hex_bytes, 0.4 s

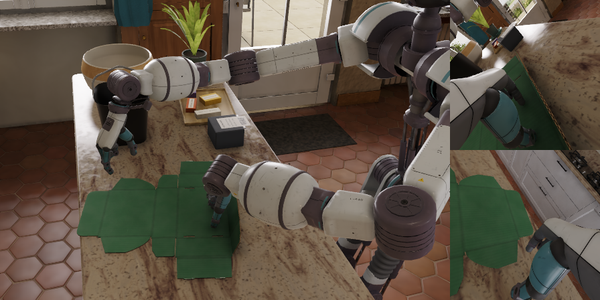R -310 870 1254, 17 96 20, -64 26 -72, 53, tips 21 8 154, 22 108 155, 9 54 93. L 0 915 1059, -16 99 -1, 4 0 -100, 38, tips 21 -18 153, 21 -97 154, 9 -55 93. Base. Camera 938, 2 55 84, 100 -3 0

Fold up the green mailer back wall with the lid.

82C87A9188008008008E48008008008008008008008008008007FB807800800800AAD8008008008007F1801800800800800800800
